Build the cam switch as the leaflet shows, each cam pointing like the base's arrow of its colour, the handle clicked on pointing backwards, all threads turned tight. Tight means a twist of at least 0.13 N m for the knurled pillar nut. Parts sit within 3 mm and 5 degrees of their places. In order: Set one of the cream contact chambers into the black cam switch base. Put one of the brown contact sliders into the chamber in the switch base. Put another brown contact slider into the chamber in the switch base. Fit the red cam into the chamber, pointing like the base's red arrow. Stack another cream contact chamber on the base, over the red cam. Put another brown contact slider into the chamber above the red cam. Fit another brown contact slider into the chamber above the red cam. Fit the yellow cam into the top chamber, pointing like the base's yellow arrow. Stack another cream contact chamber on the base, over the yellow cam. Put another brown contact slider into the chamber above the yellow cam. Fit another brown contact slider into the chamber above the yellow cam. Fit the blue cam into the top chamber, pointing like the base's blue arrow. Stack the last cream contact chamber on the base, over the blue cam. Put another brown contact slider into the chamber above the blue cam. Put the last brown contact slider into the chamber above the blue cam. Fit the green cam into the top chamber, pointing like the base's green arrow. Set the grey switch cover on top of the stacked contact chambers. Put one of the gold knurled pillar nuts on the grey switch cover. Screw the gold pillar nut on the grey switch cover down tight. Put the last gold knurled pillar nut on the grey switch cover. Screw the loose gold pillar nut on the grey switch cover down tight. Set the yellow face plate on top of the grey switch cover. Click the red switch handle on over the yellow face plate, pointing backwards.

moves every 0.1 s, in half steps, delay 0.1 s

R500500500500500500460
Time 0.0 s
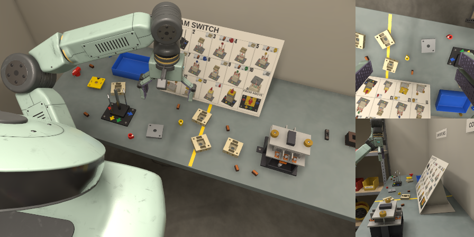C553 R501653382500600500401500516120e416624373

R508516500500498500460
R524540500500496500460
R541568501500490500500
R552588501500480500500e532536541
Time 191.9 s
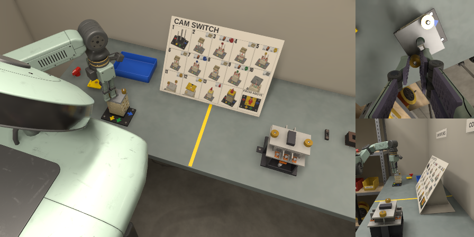C553 R446688415500600500568500427016e375638362

R500496500500600500500
R500496500500622500500e495534518
R500496500500626500500e498512507
R500496500500628500500e500498500
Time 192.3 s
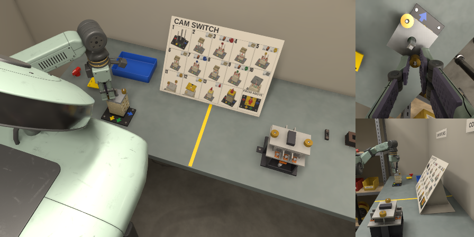C553 R446688415500600500518500402015e374645365

R500496500500620500510e500504503
R500496500500572500506e501494499
R500498500500514500500
R500502500500448500500
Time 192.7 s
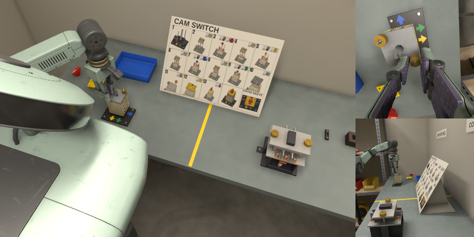C553 R446687415500600500445500416022e374645365

R500502500500400500500
R500500500500378500500
R500500500500376500500e508466482
R500500500500372500500e500492494
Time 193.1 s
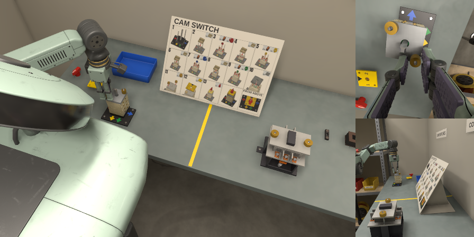C553 R446688415500600500498500400021e375637361

R500500500500380500490e497508503
R500500500500428500500
R500500500500486500500e495514507
R500500500500552500500
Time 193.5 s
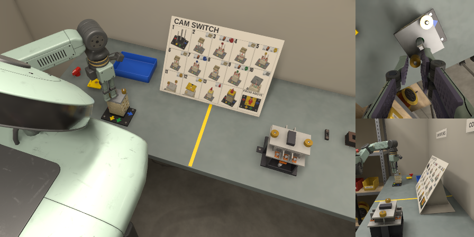C553 R446688415500600500567500426017e375636361

R500500500500598500500
R499500501500624500500e493546522
R499500501500630500500e495530512
R499500501500626500500e500502500
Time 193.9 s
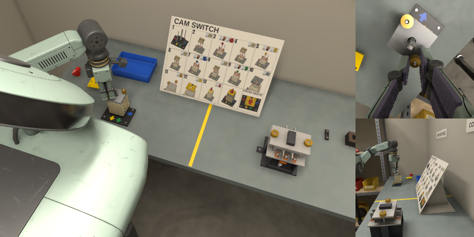C553 R447688415500600500517500401015e374644365

R499500501500618500510e500496497
R499500501500572500506e500490494
R499500501500514500500
R500500500500448500500
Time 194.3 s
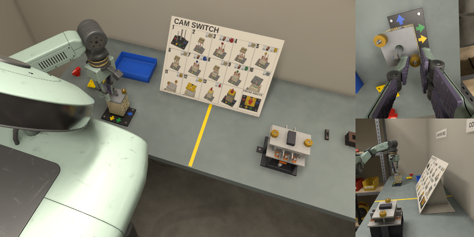C553 R446688415500600500445500417021e374644365

R500498500500400500500
R500498500500376500500e510450475
R500500500500372500500e507468483
R500502500500374500500e502494496
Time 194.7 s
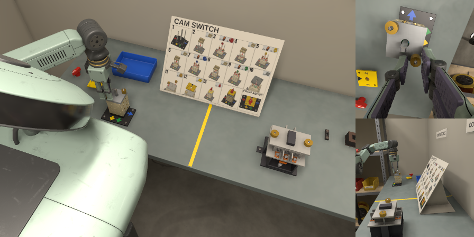C553 R446687415500600500498500400022e375636361

R500500500500382500500e499500499
R500500500500422500500
R500500500500466500500e499500499
hold
